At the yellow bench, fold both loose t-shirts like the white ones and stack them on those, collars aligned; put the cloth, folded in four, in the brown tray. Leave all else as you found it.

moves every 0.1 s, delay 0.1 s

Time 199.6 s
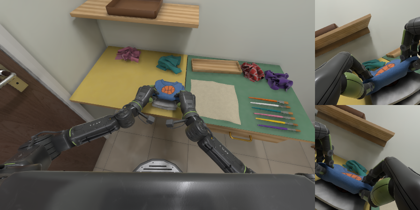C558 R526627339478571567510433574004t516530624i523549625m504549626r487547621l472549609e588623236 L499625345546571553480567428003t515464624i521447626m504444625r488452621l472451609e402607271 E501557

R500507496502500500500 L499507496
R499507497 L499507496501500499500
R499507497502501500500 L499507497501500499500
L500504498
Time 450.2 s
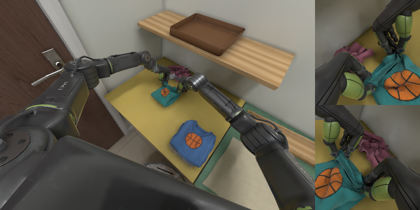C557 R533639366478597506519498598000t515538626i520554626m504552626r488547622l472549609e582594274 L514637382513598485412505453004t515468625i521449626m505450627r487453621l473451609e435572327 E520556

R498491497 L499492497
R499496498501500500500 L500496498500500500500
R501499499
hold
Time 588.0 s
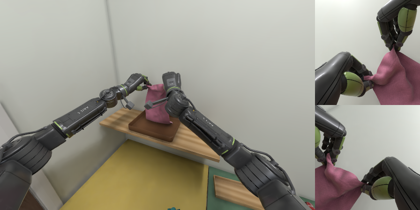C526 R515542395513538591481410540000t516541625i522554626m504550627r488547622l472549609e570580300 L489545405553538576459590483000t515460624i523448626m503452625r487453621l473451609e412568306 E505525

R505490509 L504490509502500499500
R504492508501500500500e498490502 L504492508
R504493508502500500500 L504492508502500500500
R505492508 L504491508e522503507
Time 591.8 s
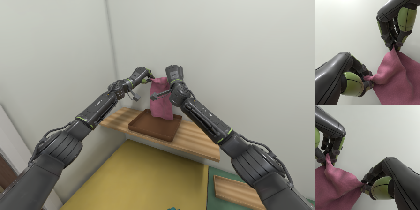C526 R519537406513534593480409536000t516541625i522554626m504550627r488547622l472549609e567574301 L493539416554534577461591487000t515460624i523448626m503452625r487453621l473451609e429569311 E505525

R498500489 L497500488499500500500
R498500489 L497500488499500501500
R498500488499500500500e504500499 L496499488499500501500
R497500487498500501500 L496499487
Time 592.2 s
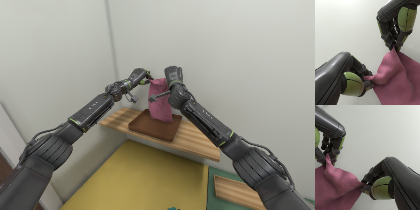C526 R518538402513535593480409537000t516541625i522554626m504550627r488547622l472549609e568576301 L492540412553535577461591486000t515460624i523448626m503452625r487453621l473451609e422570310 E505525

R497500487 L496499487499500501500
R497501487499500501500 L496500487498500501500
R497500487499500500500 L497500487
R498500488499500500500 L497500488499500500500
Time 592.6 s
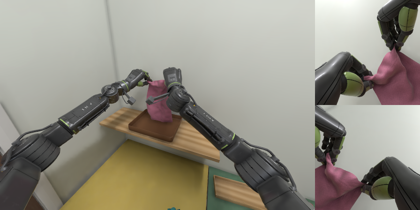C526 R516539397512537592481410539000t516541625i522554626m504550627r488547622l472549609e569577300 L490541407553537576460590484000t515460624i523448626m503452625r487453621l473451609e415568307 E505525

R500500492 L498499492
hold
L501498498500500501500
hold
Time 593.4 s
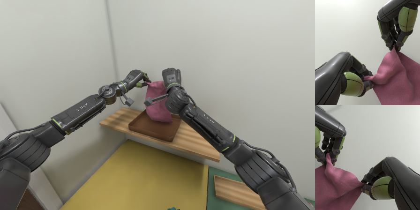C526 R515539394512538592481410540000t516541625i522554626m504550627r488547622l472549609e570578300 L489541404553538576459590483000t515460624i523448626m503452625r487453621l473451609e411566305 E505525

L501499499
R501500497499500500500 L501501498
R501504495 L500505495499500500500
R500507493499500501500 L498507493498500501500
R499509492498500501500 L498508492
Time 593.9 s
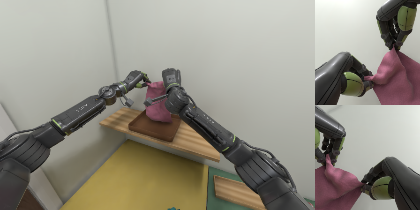C526 R514540393512539591481411540000t516541625i522554626m504550627r488547622l472549609e570578300 L488543404553538576459590483000t515460624i523448626m503452625r487453621l473451609e410567305 E505525

R499508492 L498508492499500500500
R499509493499500501500 L499509492498500501500
R500509493498500501500 L499508492498500501500
R500508492e502503499 L499508492
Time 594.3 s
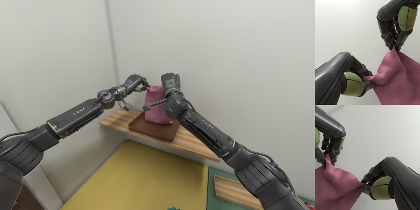C526 R513545391512541591482411542000t516541625i522554626m504550627r488547622l472549609e570582299 L487547401552541575458589480000t515460624i523448626m503452625r487453621l473451609e406567303 E505525

R499508492499500500500 L499509492498500501500
R499508492498500501500 L498507493
R499508492498500501500 L498506492498500501500
R499507492498500501500 L499507492
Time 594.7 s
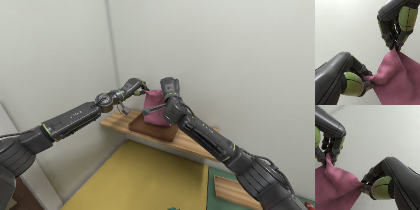C526 R512549388511544589483412545000t516541625i522554626m504550627r488547622l472549609e571584299 L486551398552543574458588478000t515460624i523448626m503452625r487453621l473451609e403567301 E505525

R499507492 L499507492499500501500
R499507492499500500500 L499508492498500501500
R499507493498500500500 L499506492
R500507492498500501500 L498506492498500501500
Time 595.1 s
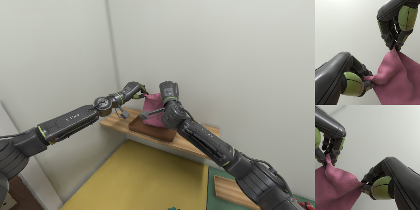C526 R511553385511546588484413547000t516541625i522554626m504550627r488547622l472549609e571586298 L485556395552546572457587476000t515460624i523448626m503452625r487453621l473451609e400566299 E505525

R499508492498500501500 L499508492
R499508492 L499507493499500501500
R499505493499500501500 L499506494498500501500
R501502496 L500502496
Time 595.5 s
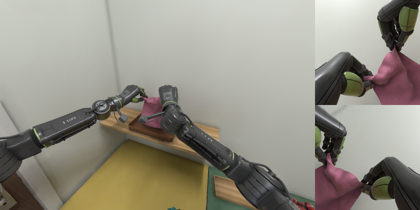C526 R510557382511548587485414549000t516541625i522554626m504550627r488547622l472549609e571589297 L484559393551548571456586474000t515460624i523448626m503452625r487453621l473451609e398566297 E505525

hold
hold
hold
hold
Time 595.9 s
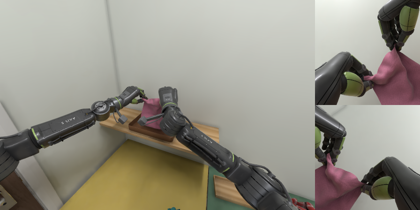C526 R510558382510549587485415550000t516541625i522554626m504550627r488547622l472549609e571590297 L484560392551549571456585473000t515460624i523448626m503452625r487453621l473451609e397565297 E505525

hold
hold
R500502494499500500500 L499501494499500501500
R498506490497500501500 L498505490498500501500
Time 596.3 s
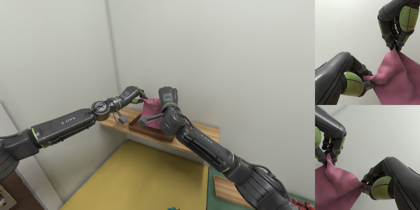C526 R510558382510549587485415550000t516541625i522554626m504550627r488547622l472549609e571590297 L484560392551549571456585473000t515460624i523448626m503452625r487453621l473451609e397565297 E505525

R497507488497500501500e500503499 L497506488497500501500
R497506488497500501500e500501500 L497506488497500501500
R498506489497500501500 L497506489497500502500
R498507490496500501500 L498507490497500502500
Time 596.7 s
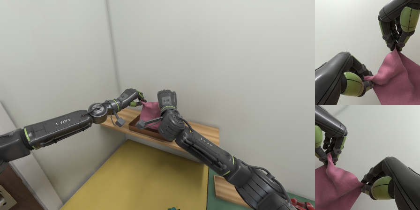C526 R508561378509553585486417553000t516541625i522554626m504550627r488547622l472549609e571591297 L482563388550552569454584469000t515460624i523448626m503452625r487453621l473451609e394562294 E505525

R498507489496500501500 L498506490497500501500
R498507489497500502500 L497506489497500501500
R498507490497500502500 L497506489496500502500
R498506490496500501500 L497506490496500502500
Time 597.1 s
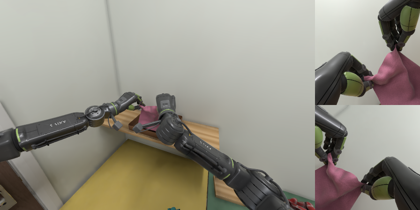C526 R507565373508557582488419558000t516541625i522554626m504550627r488547622l472549609e570593296 L481567384549557566453581466000t515460624i523448626m503452625r487453621l473451609e391559291 E505525

R499506490496500501500 L498505491496500502500
R499506491496500502500 L499506491496500502500
R499506491495500502500 L498506491496501502500
R498507491495500502500 L498506491496501502500
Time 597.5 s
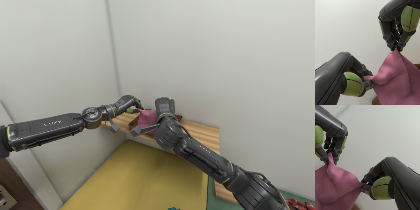C526 R506568370507562578490423562000t516541625i522554626m504550627r488547622l472549609e569595295 L480570380547562562451578460000t515460624i523448626m503452625r487453621l473451609e390554289 E505525

R498506490496500501500 L498505490495500502500
R499505490496500501500 L498505491496499502500
R500503494 L499502494498500501500
hold
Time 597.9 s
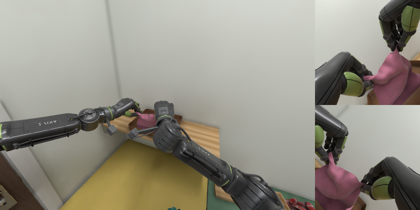C526 R504572366505568574492427568000t516541625i522554626m504550627r488547622l472549609e568596295 L478574377546567558449573456000t515460624i523448626m503452626r487453621l473451609e389549287 E505525

hold
hold
hold
R503492502503500500500 L503493503502500499500
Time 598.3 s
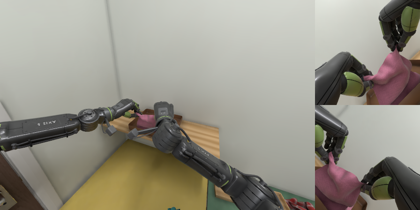C526 R504572366505568573492427568000t516541625i522554626m504550627r488547622l472549609e567597295 L478574376546568557448573455000t515460624i523448626m503452626r487453621l473451609e388549287 E505525

R505486507505500499500 L504486507504500498500
R506484509505500498500 L505485509505500498500
R506484509505500498500e504488504 L505485510506500499500
R505484509506500498500 L505485509506500498500
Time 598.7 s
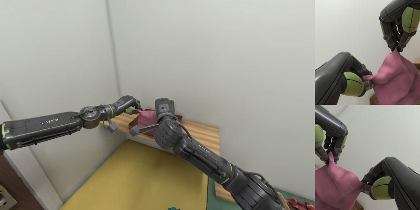C526 R505568369506564577491424564000t516541625i522554626m504550627r488547622l472549609e568595296 L479570379548564561450576459000t515460624i523448626m503452626r487453621l473451609e389552289 E505525

R505484509506500498500 L505484509506499498500
R505485508505500498500 L505485509505499498500
R506485509505500498500 L505485509505500498500
R506488509505500499500 L505488509504500499500
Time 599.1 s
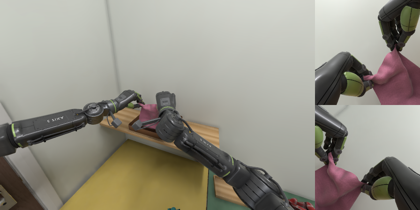C526 R507561374509557581488419558000t516541625i522554626m504550627r488547622l472549609e569591297 L481563384549557566453581465000t515460624i523448626m503452625r487453621l473451609e392555292 E505525

R506491509503500499500 L505491509503500499500
R505492509502500499500 L505492509503500499500
R505492509502500499500 L505493510503500499500
R505492509503500500500 L504493510
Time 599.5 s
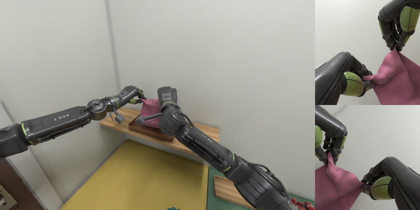C526 R509557379510553584486417554000t516541625i522554626m504550627r488547622l472549609e570589298 L483559389550553569454583470000t515460624i523448626m503452625r487453621l473451609e395559295 E505525

R506492509503500500500 L505493509502500499500
R506492509502500499500 L505492509503500499500
R505493509502500499500 L505493509
R505495509 L504494509502500500500
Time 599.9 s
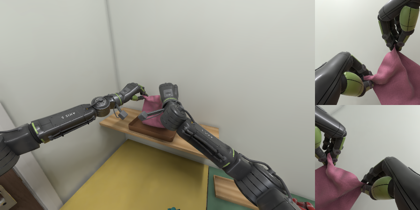C526 R511554384510550586485415551000t516541625i522554626m504550627r488547622l472549609e570587298 L485557394551550570455585472000t515460624i523448626m503452625r487453621l473451609e399562298 E505525

R505497509501500500500 L505497509
R505498509501500500500e502495501 L505499509501499500500
R506498509502500500500 L505498509
R506499509 L505498509501500499500
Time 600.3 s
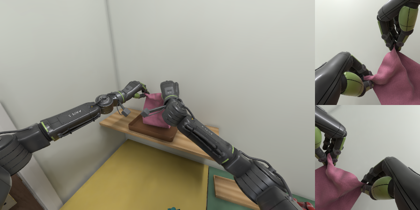C526 R512553388510549587485414550000t516541625i522554626m504550627r488547622l472549609e570585298 L487555399551548571455586474000t515460624i523448626m503452625r487453621l473451609e403564301 E505525

R505499509501500499500 L505498509
R505498509 L504499509501500500500
R505498509501500500500 L504498509502500500500e516513508
R505498509 L505498509e517513508
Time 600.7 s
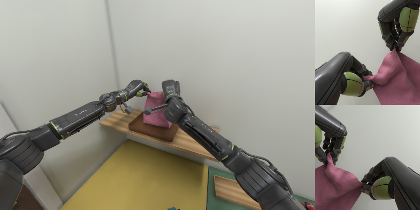C526 R514553393511547588484414548000t516541625i522554626m504550627r488547622l472549609e570584299 L488555404552547571456586475000t515460624i523448626m503452625r487453621l473451609e408566304 E505525

R505498508501500500500 L505499508
R504499504 L504498504
hold
hold
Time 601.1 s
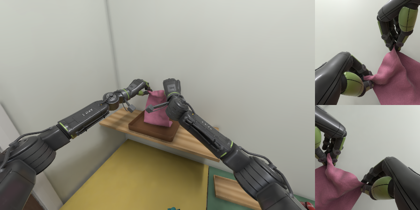C526 R516553397511546588484413547000t516541625i522554626m504550627r488547622l472549609e570583299 L490555408552546572456587476000t515460624i523448626m503452625r487453621l473451609e413569306 E505525

hold
hold
hold
hold
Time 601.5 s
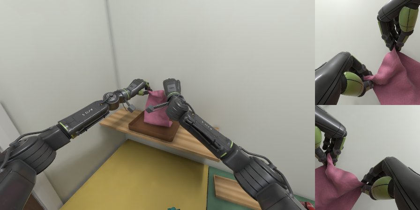C526 R516553397511546588484413547000t516541625i522554626m504550627r488547622l472549609e570583299 L490555408552546572456587476000t515460624i523448626m503452625r487453621l473451609e413569306 E505525

hold
L501499498
R502495500501500500500 L501495500501500500500
R503489503502500499500 L503489504502500499500
R504484506503501499500 L504485507503500499500
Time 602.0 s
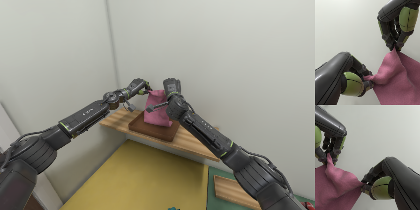C526 R516552398511545588484413547000t516541625i522554626m504550627r488547622l472549609e570583299 L490553408552545573457587477000t515460624i523448626m503452625r487453621l473451609e414569307 E505525

R505484506503501499500 L505485508504501499500
R504484506504500499500 L504484507504501499500
R504484506504500499500 L504484507503500499500
R504483505503501498500 L504482507503500498500
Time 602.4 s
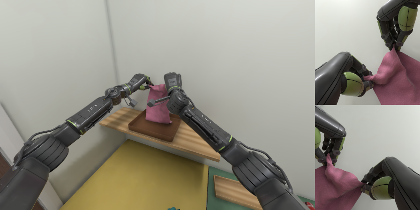C526 R517545402513541590483411542000t516541625i522554626m504550627r488547622l472549609e568579300 L492547412554541574458589482000t515460624i523448626m503452625r487453621l473451609e420570309 E505525

R504483505503501498500 L504483507503500498500
R504486505503501499500 L504486506503500499500
R504489504503501500500e497490502 L504489505503501500500
R503491503503500499500e499492501 L503490504503501499500
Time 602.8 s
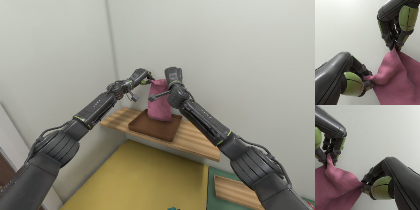C526 R519539405515537592481410539000t516541625i522554626m504550627r488547622l472549609e566575301 L493541416555536575460590486000t515460624i523448626m503452625r487453621l473451609e428568311 E505525

R503491503503500499500 L503491503503500499500
R503492503502501499500 L503492504502500499500
R503491502502501499500 L503491504502501499500
R503493501 L502493501
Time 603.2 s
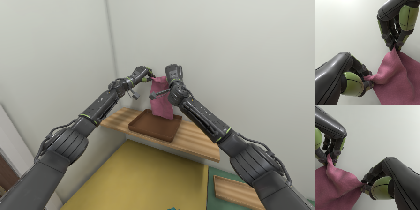C526 R519536407516533593480409536000t516541625i522554626m504550627r488547622l472549609e566573301 L494538419556533576461592489000t515460624i523448626m503452625r487453621l473451609e435566313 E505525

L501496498501500500500
hold
hold
hold
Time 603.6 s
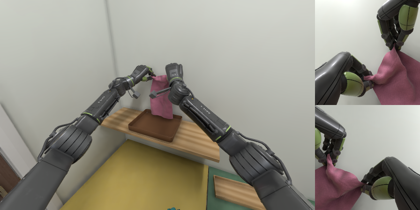C526 R520535408516532593480409535000t516541625i522554626m504550627r488547622l472549609e565572302 L495537420557532576461592491000t515460624i523448626m503452625r487453621l473451609e438565313 E505525

hold
hold
hold
hold
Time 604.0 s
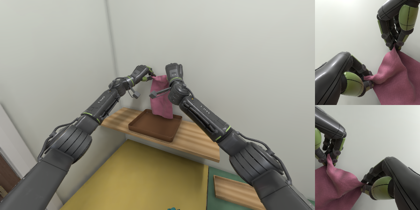C526 R520535408516532593480409535000t516541625i522554626m504550627r488547622l472549609e565572302 L495537420557532576461592491000t515460624i523448626m503452625r487453621l473451609e438565313 E505525

hold
hold
hold
hold
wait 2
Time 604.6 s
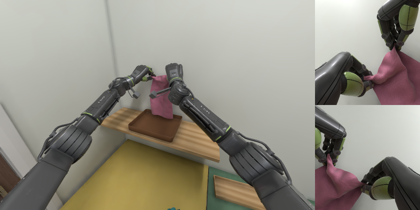C526 R520535408516532593480409535000t516541625i522554626m504550627r488547622l472549609e565572302 L495537420557532576461592491000t515460624i523448626m503452625r487453621l473451609e438565313 E505525

R501501497 L501501497
R501503497 L500504496499500500500
R501505497499500501500 L500505496
R500505497 L499504496499500501500
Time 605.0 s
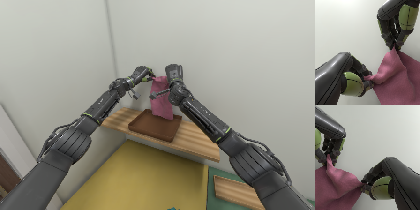C526 R520536407516533593480409535000t516541625i522554626m504550627r488547622l472549609e565573302 L495538420557532576461592490000t515460624i523448626m503452625r487453621l473451609e437566313 E505525

R500504496499500500500 L499504494
R499503494499500500500 L498504493499500501500
R499504493499500501500 L498504492
R499504493499500501500 L498503492499500501500
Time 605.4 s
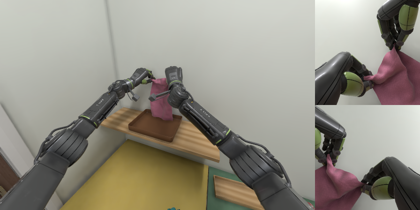C526 R519539406516534593481409537000t516541625i522554626m504550627r488547622l472549609e566574301 L494541418556534575460591488000t515460624i523448626m503452625r487453621l473451609e434568312 E505525

R499504493498500501500 L498504492498500501500
R499503493 L498503492
R499504492498500500500 L498505491498500501500
R498506490498501501500 L497506490
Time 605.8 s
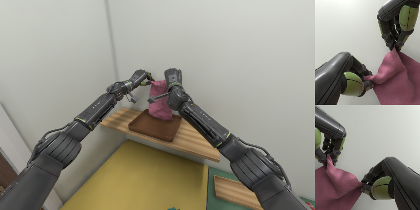C526 R518541404515537592482410539000t516541625i522554626m504550627r488547622l472549609e566576301 L493543416556536574460590486000t515460624i523448626m503452625r487453621l473451609e429570311 E505525

R498506489498500501500 L497506489498500501500
R497506490498500501500 L497506490498500501500
R498506490498500501500 L497505490498500501500
R499506491498500501500 L498506490498500501500
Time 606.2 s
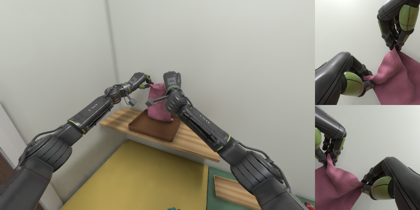C526 R517544400515540590483411542000t516541625i522554626m504550627r488547622l472549609e567579300 L491547412556540573458589483000t515460624i523448626m503452625r487453621l473451609e422571310 E505525

R500503494 L499502493
hold
hold
hold
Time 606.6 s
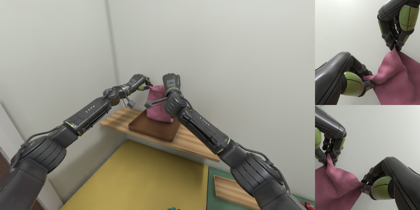C526 R516546398515541590484411543000t516541625i522554626m504550627r488547622l472549609e567581300 L491548410555541573458589482000t515460624i523448626m503452625r487453621l473451609e419571308 E505525

hold
hold
hold
hold
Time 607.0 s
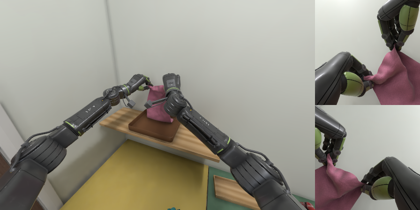C526 R516546398515541590484411544000t516541625i522554626m504550627r488547622l472549609e567580300 L491548410555541573458589482000t515460624i523448626m503452625r487453621l473451609e419571308 E505525

hold
R502499498
R501500497 L500499497
R499502492499500500500 L499502492499500501500
R497505487498500501500 L497505488498500501500
R497506486498500501500e503504499 L495505486498500501500
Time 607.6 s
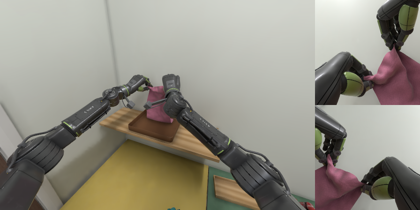C526 R515547396515542589484412544000t516541625i522554626m504550627r488547622l472549609e567581300 L490549409555542572457588481000t515460624i523448626m503452625r487453621l473451609e417571308 E505525

R497506486498500501500 L495505485498500501500
R496506486498500501500 L495506485498500501500
R496506486498500501500 L496506486498500501500
R497506486498500501500 L496506487498500501500
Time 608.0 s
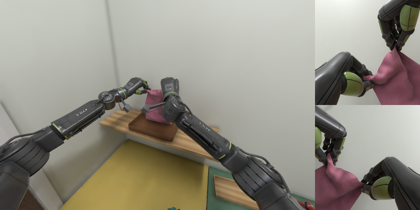C526 R513550391514545588486413547000t516541625i522554626m504550627r488547622l472549609e568583299 L488552403554545571456587478000t515460624i523448626m503452625r487453621l473451609e409569305 E505525

R497506486498500501500 L496505487498500501500
R497506486498500501500 L496505486498500501500
R497506486498500501500 L496506486498500501500
R497506488497500501500 L496506487498500502500
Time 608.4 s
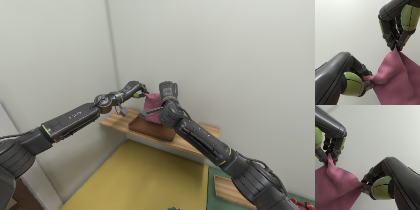C526 R511554385513548587487414550000t516541625i522554626m504550627r488547622l472549609e568586298 L486556398554548569455586476000t515460624i523448626m503452625r487453621l473451609e403567301 E505525

R497507489497500501500 L497506489497500502500
R498507489497500501500 L497506490497500501500
R498507489497500501500 L498507489497500501500
R498507489497500501500e500502499 L497507489497500502500
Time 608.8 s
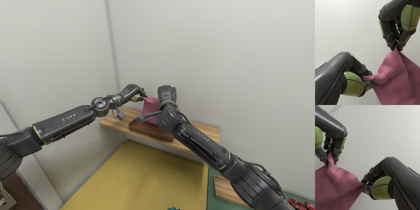C526 R509557381512552584488416553000t516541625i522554626m504550627r488547622l472549609e568589298 L484559393553552567454584472000t515460624i523448626m503452625r487453621l473451609e399564298 E505525

R498507489497500501500 L497506489497500502500
R498507490498500501500 L497506489497500501500
R498508490497501501500 L497507489498500501500
R498507489497500501500 L497507490498500502500
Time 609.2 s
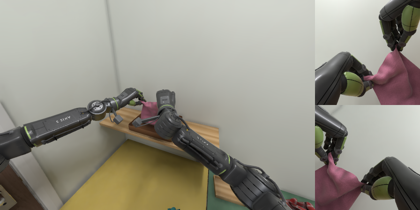C526 R508562377512556582490418557000t516541625i522554626m504550627r488547622l472549609e568591297 L482563389552555565452582468000t515460624i523448626m503452625r487453621l473451609e395561295 E505525

R497507489497500501500 L497506489497500502500
R498507489497500501500 L497506489497500501500
R498507489497500501500 L497506489497500501500
R498507490497500502500 L498507489497500502500
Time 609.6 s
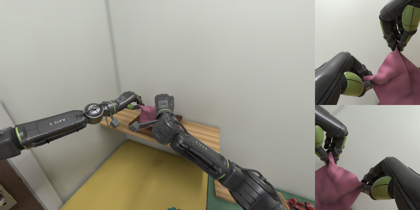C526 R506565373511560580491421561000t516541625i522554626m504550627r488547622l472549609e567593296 L480567385551559563451580465000t515460624i523448626m503452625r487453621l473451609e392559292 E505525

R498507490497500502500 L498506490497500502500
R498507489497500501500 L498506490496501502500
R498507489497500501500 L497506490496501502500
R498507490496500502500 L497507490497500502500
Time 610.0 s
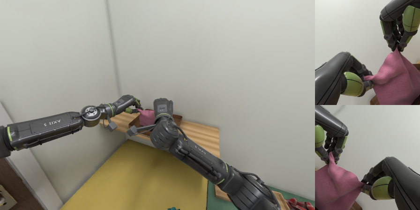C526 R504569369509563577493424564000t516541625i522554626m504550627r488547622l472549609e565596296 L479571381550564559448576461000t515460624i523448626m503452626r487453621l473451609e390555290 E505525

R498507490496500502500 L497507490497500502500
R498507490497500501500e498501500 L498506489497500502500
R498507490497500501500 L498506489496500502500
R498506490496500502500 L497506490496500501500
